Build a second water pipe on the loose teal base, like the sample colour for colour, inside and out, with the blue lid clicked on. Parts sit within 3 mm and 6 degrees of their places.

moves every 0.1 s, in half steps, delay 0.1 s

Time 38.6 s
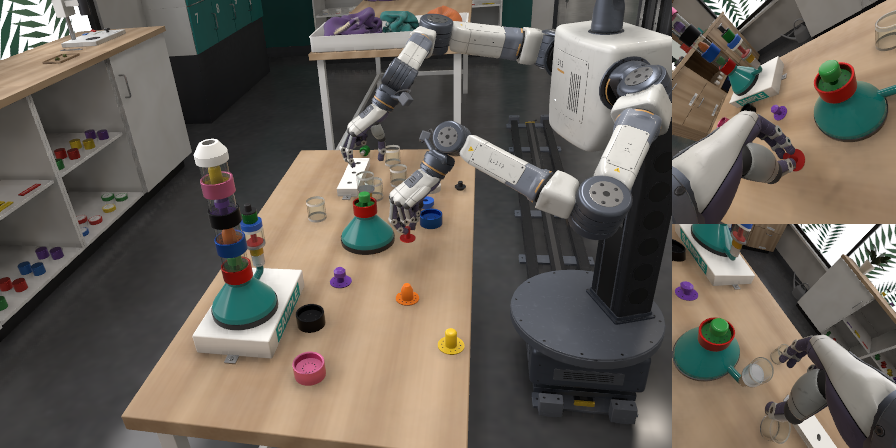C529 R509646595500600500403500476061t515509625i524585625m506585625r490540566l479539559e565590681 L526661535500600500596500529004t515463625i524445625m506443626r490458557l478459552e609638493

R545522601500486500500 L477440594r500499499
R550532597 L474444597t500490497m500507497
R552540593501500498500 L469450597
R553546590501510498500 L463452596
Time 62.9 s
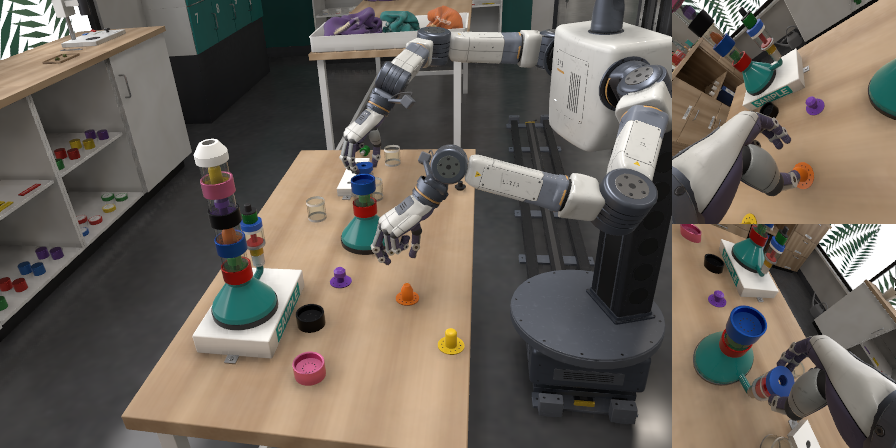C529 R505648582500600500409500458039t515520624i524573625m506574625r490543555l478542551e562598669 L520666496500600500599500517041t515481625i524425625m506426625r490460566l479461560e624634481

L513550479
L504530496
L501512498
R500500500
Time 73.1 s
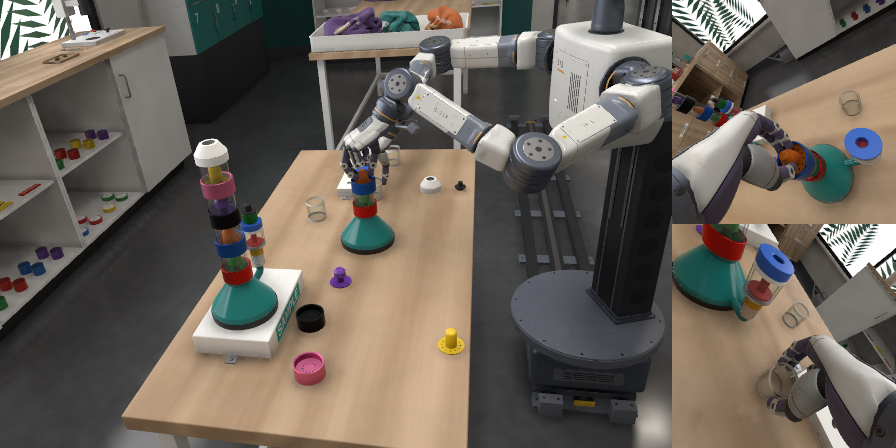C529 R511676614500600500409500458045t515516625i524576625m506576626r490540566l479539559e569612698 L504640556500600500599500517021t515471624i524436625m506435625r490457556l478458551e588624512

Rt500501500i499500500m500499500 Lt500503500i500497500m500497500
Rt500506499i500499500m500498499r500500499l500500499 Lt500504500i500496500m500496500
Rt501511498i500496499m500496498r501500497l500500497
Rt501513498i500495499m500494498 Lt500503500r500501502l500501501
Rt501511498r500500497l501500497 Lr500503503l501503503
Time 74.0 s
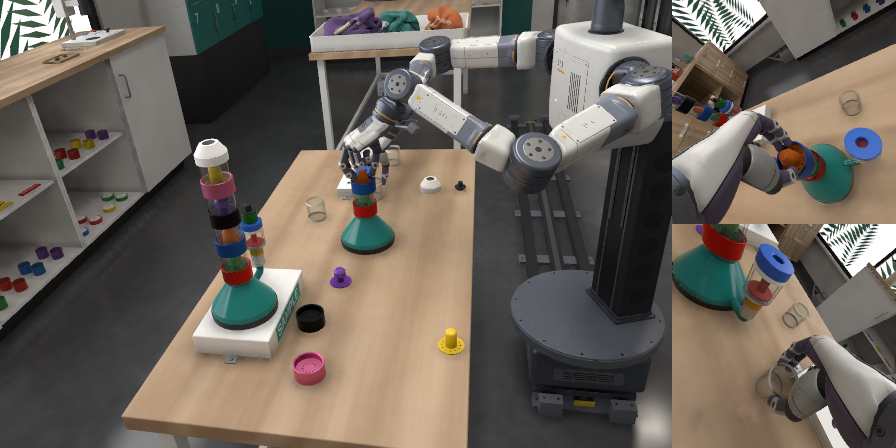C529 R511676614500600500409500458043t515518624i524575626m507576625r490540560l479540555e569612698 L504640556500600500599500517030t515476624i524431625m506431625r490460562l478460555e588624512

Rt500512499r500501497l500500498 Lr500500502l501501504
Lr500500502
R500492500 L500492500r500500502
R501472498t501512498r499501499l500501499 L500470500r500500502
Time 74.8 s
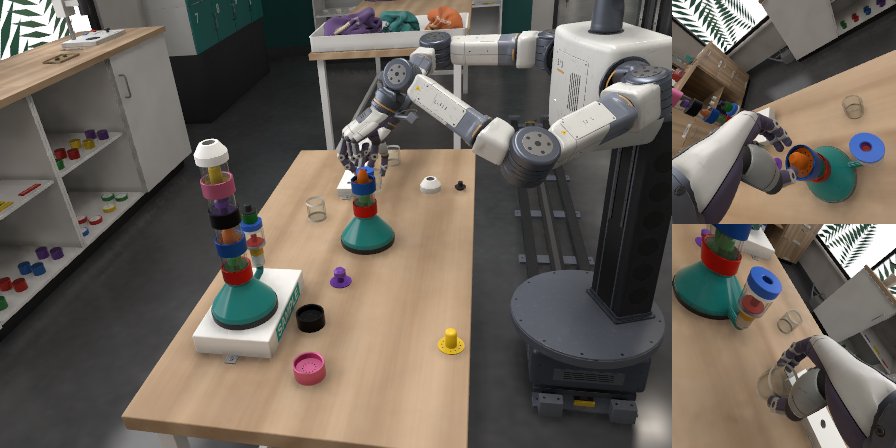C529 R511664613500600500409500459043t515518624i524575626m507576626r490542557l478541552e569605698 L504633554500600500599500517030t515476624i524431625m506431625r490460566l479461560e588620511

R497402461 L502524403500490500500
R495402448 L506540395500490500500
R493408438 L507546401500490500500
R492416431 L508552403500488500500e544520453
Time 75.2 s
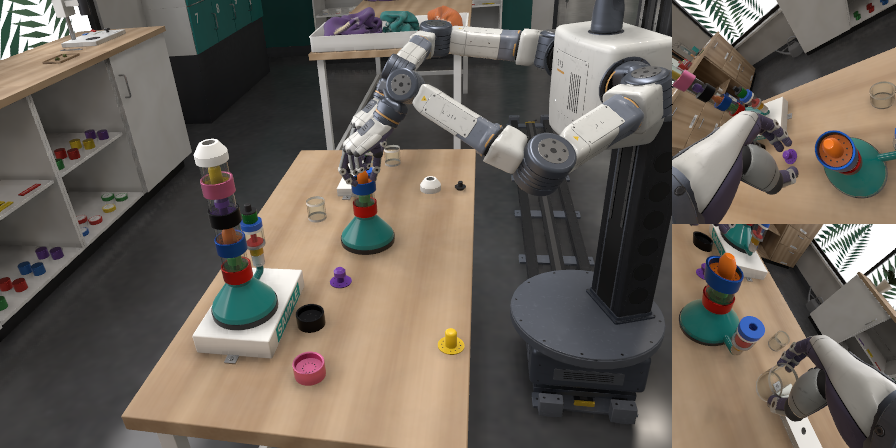C529 R510644604500600500409500459043t515518624i524575626m507576626r490542556l478542551e566595689 L504638535500600500597500524030t515476624i524431625m506431625r490460566l479461560e595624502

R491424424 L509556406500486500500
R491432415 L513560408500486500500
R489440410 L514562415500488500500
R488448404 L514564422500490500500
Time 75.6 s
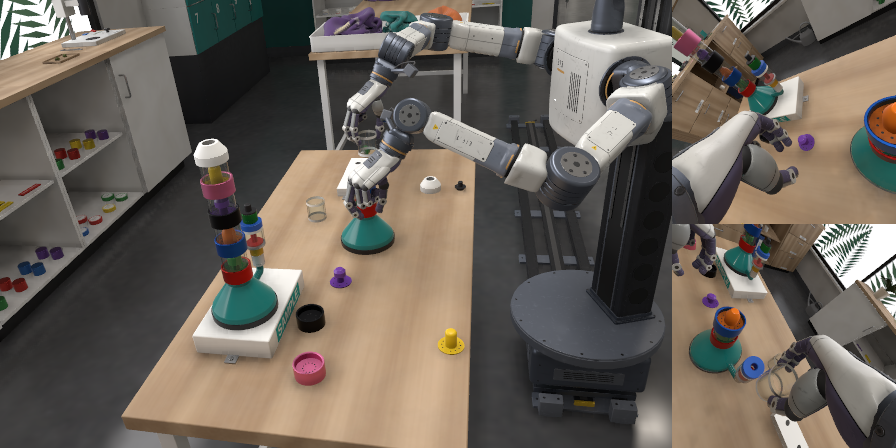C529 R508629588500600500409500459043t515518624i524575626m507576626r490542556l478542551e564588672 L506650516500600500595500532030t515476624i524431625m506431625r490460566l479461560e604629494

R487458402 L514560437500492500500
R487468397 L511550456499494502500
R486480399500498500500 L506536474
R487494411 L502518487
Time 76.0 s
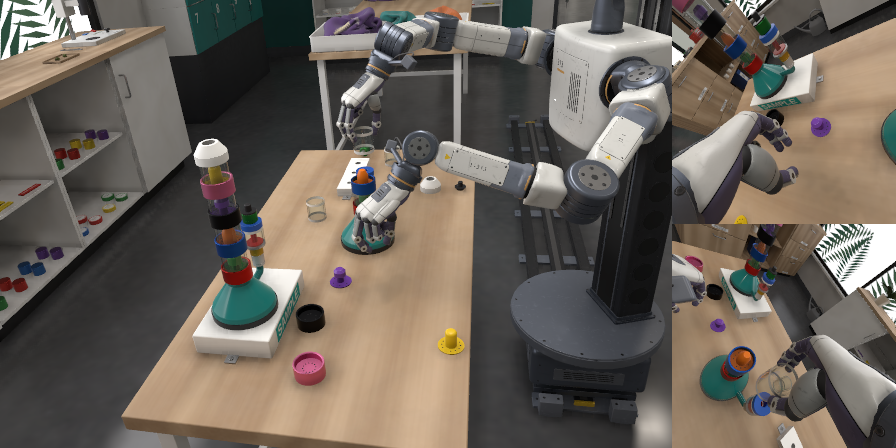C529 R505622568501600500409501459043t515518624i524575626m507576626r490542556l478542551e566586649 L508661505500600500593500537030t515476624i524431625m506431625r490460566l479461560e609633490

R489510432
R493524461
R496528485 L501500503
R498518499
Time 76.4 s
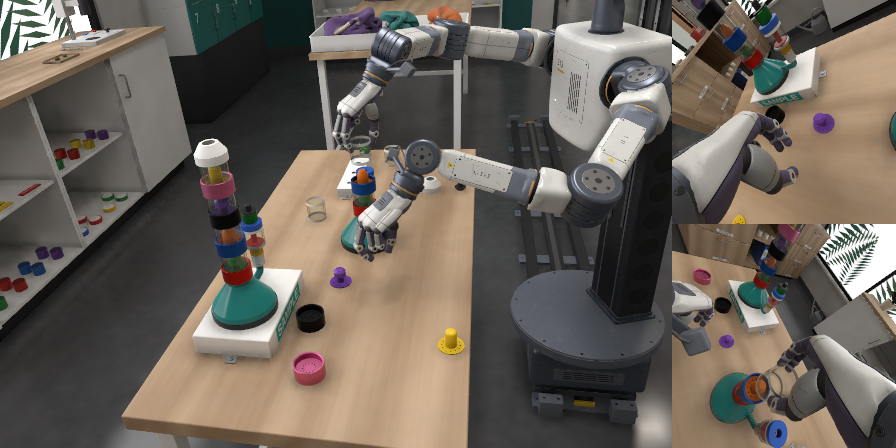C529 R504624556501600500409501458043t515518624i524575626m507576626r490542556l478542551e569588637 L508662504500600500593500537030t515476624i524431625m506431625r490460566l479461560e610633490

R499506502499500502500
hold
hold
hold
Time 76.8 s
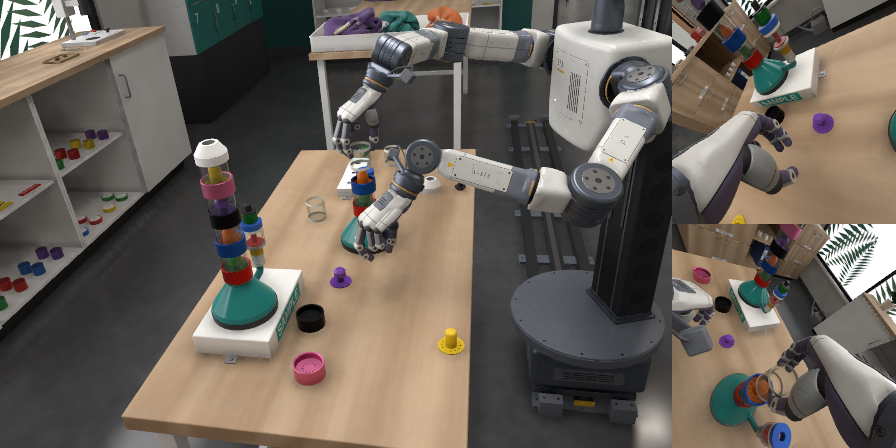C529 R503625556500600500409500458043t515518624i524575626m507576626r490542556l478542551e568589638 L509662504500600500593500537030t515476624i524431625m506431625r490460566l479461560e610633490

R501504498498500499500
R504508497497500501500
R503510499
R500512500
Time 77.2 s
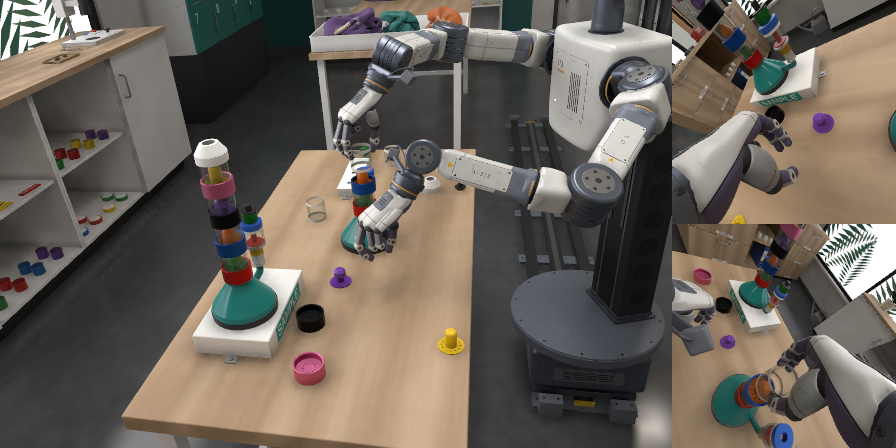C529 R504627556499600499409499458043t515518624i524575626m507576626r490542556l478542551e568589639 L509662504500600500593500537030t515476624i524431625m506431625r490460566l479461560e610633490

R500512500
R501512498
R500512500
R500512500
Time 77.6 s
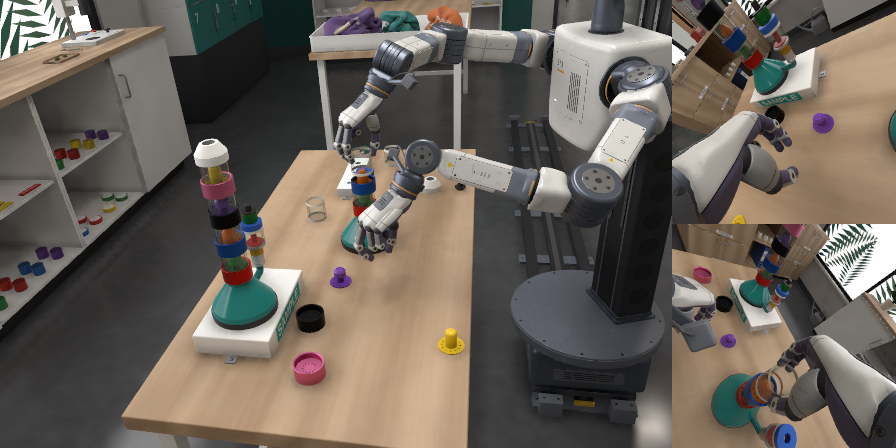C529 R504630556500600499409499458043t515518624i524575626m507576626r490542556l478542551e567590639 L509662504500600500593500537030t515476624i524431625m506431625r490460566l479461560e610633490

R499512502
R500512500
R500512500
R500512500
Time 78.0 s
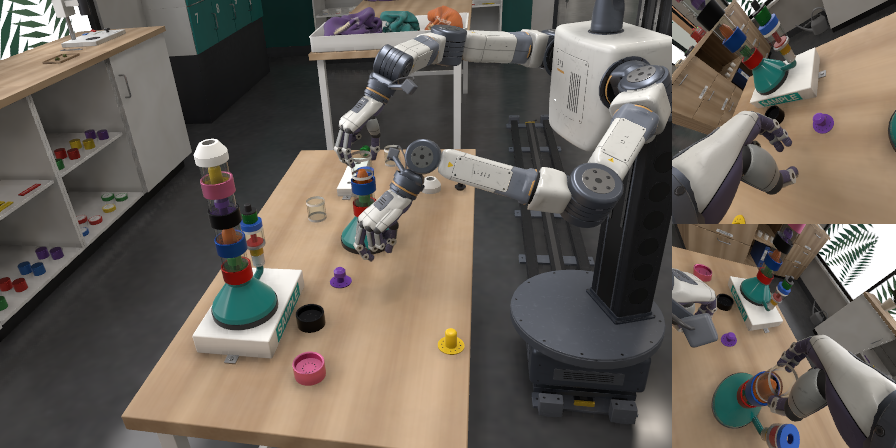C529 R504632556500600499409499458043t515518624i524575626m507576626r490542556l478542551e567592639 L509662504500600500593500537030t515476624i524431625m506431625r490460566l479461560e610633490

R499512502
R500512500
R500512500
R500512500m499494499r500501500
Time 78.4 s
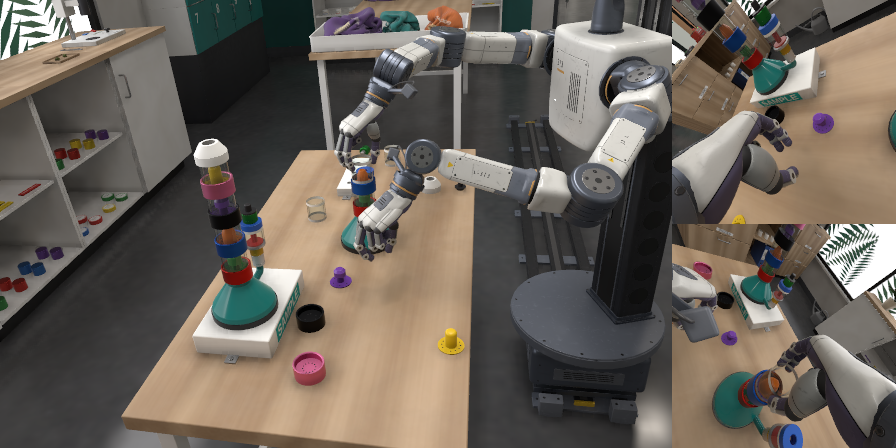C529 R504634556500600499409499458043t515518624i524575626m507576626r490542556l478542551e567593640 L509662504500600500593500537030t515476624i524431625m506431625r490460566l479461560e610633490

R500510500t501505499i500497499m500497499
Rt500499500i500501500m501500500r500499500
Rt500498500i500503500m500502500r500499500
R500500500t500496500i500505500m500505500
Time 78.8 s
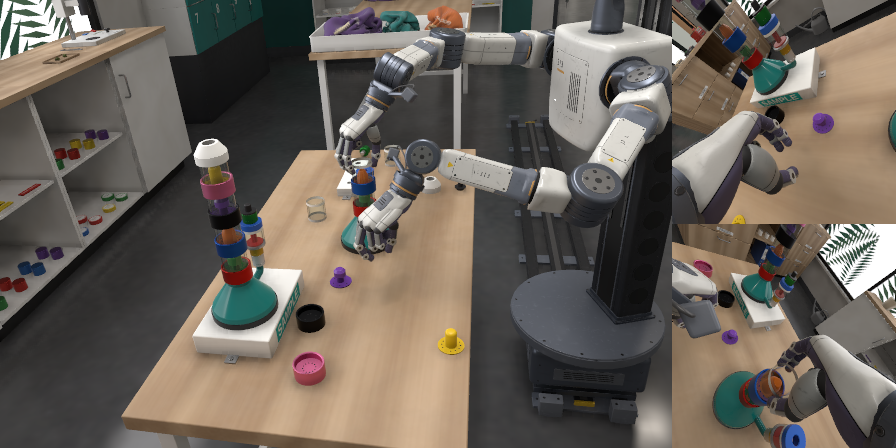C529 R504636556500600499409499458046t515516624i524577626m507577626r490542556l478542551e567593640 L509662504500600500593500537030t515476624i524431625m506431625r490460566l479461560e610633490

hold
Ri500503500r500500501l500499501
Ri500501500r500498503
Rr500499506l501498505
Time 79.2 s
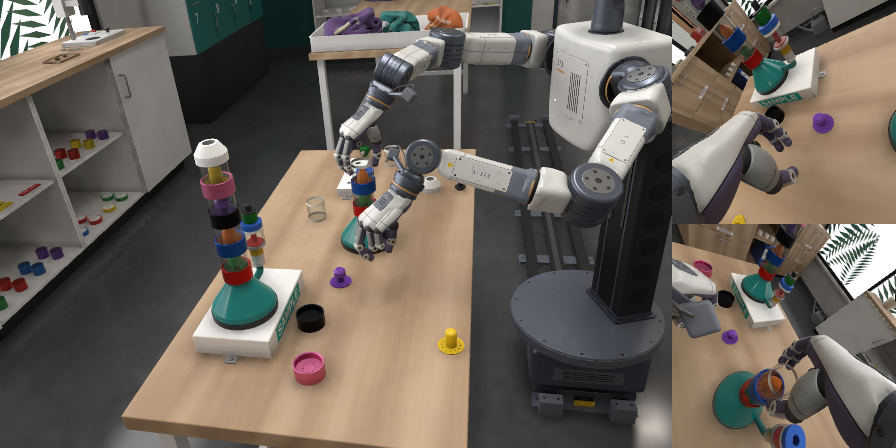C529 R504636556500600499409499458053t515513624i524581626m507581626r490541557l478541552e567593640 L509662504500600500593500537030t515476624i524431625m506431625r490460566l479461560e610633490

Rt500501500m500499500r500499504l501499503
Ri500499500r500500503l501499505
Rr500500502l500499504
Rr500500502l500499504
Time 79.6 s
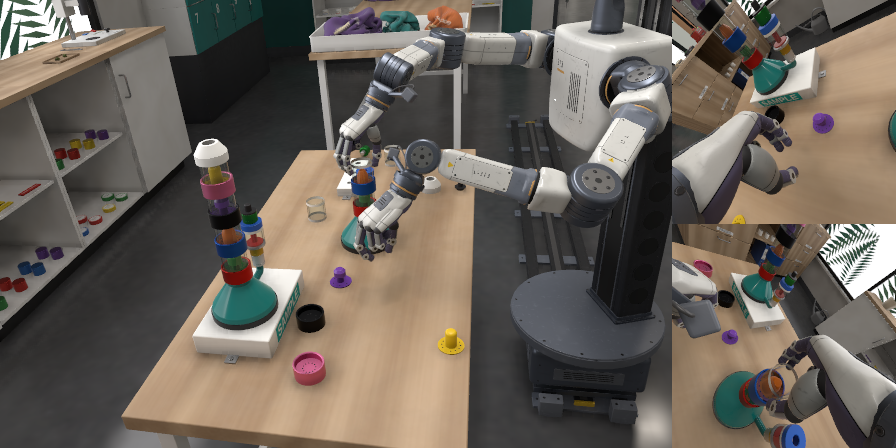C529 R504636556500600499409499458052t515513624i524580626m507580626r490540562l479539557e567593640 L509662504500600500593500537030t515476624i524431625m506431625r490460566l479461560e610633490

Rr500500502l500500502
R500494500r500500502 L500494500
R500476500r500500502 L500472500
R501458503 L498444499
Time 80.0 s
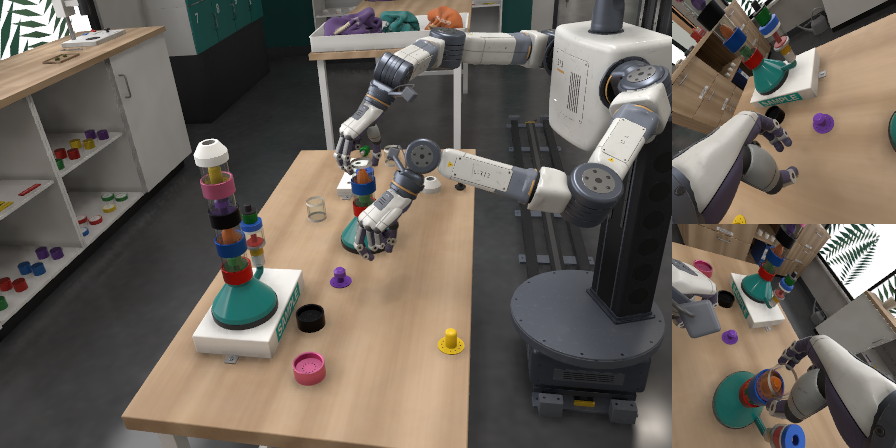C529 R504634556500600499409499458052t515513624i524580626m507580626r490540565l478539559e567593640 L508661504500600500593500537030t515476624i524431625m506431625r490460566l479461560e609632490

R502452514 L498416499
R501458534500502500500 L497396496e479448501
R500472563501506498500 L497386496
R502490586501508498500 L499384497
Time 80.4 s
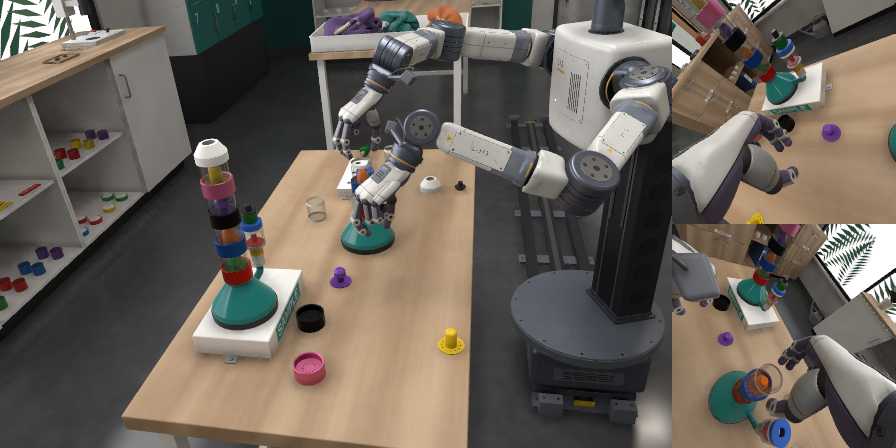C529 R504626562500600499408499460052t515513624i524580626m507580626r490540566l478539559e566588646 L508641503499600500593501537030t515476624i524431625m506431625r490460566l479461560e606623491

R506508599500508500500 L499390502
R509522598500508500500 L501398503
R512532587501508498500 L502420505
R511538571503506499500 L503444504
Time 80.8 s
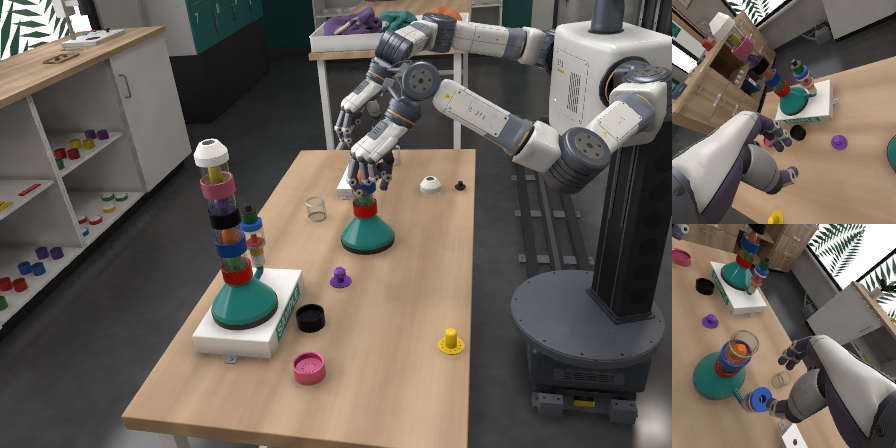C529 R506629582499600499406499465052t515513624i524580626m507580626r490540566l478539559e564588666 L508621504500600500593500537030t515476624i524431625m506431625r490460566l479461560e601614493

R511536550503504499500 L502472501
R510528534
R505516516
R502506505
